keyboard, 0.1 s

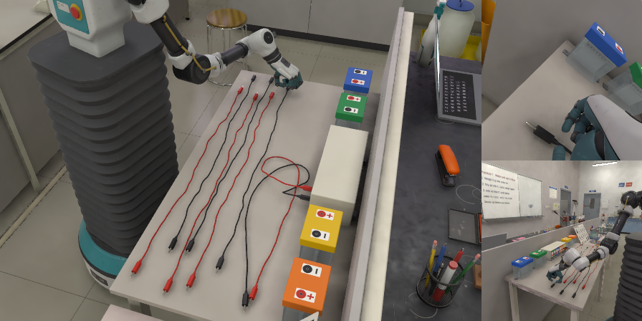R 181 1004 1508, 0 100 0, 96 0 -28, 10, tips 17 29 107, 18 65 108, 6 44 74, -10 40 66, -21 39 60. Base. Camera 1019, 0 67 74, 100 0 0

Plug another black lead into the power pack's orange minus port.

> d1 f6 x5 thumb 0 5 1 index 0 -5 0
